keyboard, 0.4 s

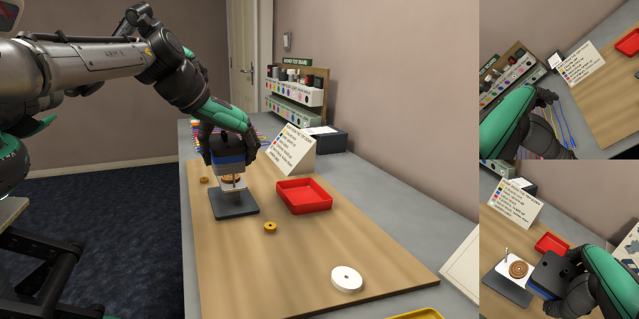R -32 193 481, -5 98 20, 95 -2 33, 52, tips 16 12 125, 21 79 125, 4 78 125, -13 77 122, -27 75 109. L -170 98 845, 0 100 0, -98 0 -22, 96, tips 15 12 123, 21 -106 124, 4 -106 125, -12 -107 122, -28 -104 102. Camera 1165, -1 39 92, 100 3 0

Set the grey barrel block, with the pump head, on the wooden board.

R> f65 s49 x15 thumb -1 0 0
